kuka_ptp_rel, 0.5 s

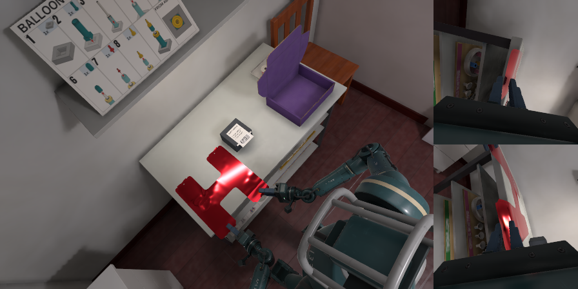R joints 26 44 -84 103 -68 -36 32, 430 -73 -7, 82 53 -22, 26 0 96, 15. L joints 12 36 -70 107 -54 -68 8, 431 147 -4, 96 6 -27, 27 1 96, 15. Torso joints 377. Base. Camera 163 152 1247, 43 -19 -88, -70 -68 -20

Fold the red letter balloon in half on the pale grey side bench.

R: PTP_REL {A1 0.29, A2 0.31, A3 0.17, A4 0.84, A5 1.19, A6 0.06, A7 -1.08}
R: GRIP(0.0)
L: PTP_REL {A1 0.08, A2 0.23, A3 0.26, A4 0.88, A5 0.45, A6 -0.25, A7 -0.72}
L: GRIP(0.0)
